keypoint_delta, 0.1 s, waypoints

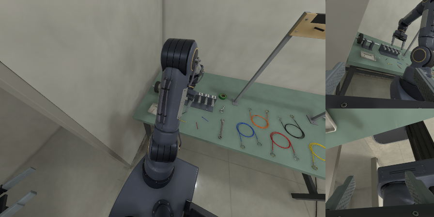R 105 522 411, -33 78 -53, 84 -1 -55, 80. L -434 427 21, 62 7 78, 75 -35 -57, 110. Camera 1510, 0 80 60, 100 0 0

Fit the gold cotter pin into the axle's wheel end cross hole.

R442564509624488385645488561 L500500499499500501499500501
